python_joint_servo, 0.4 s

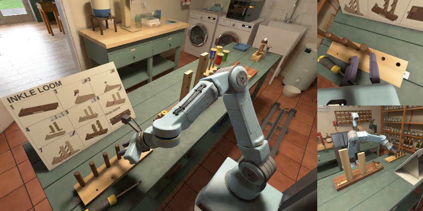R joints 9 35 85 109 -107 63 -114, 459 392 98, 65 39 -65, 51 -86 0, 28. Torso joints 275. Camera 140 576 601, 51 -57 -65, -72 -70 5
arm.servo_j([0.156, 0.616, 1.484, 1.902, -1.869, 1.103, -1.981])
arm.gripper.move(0.028)
torso.move(0.275)

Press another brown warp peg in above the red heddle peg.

arm.servo_j([0.142, 0.629, 1.464, 1.893, -1.882, 1.098, -1.978])
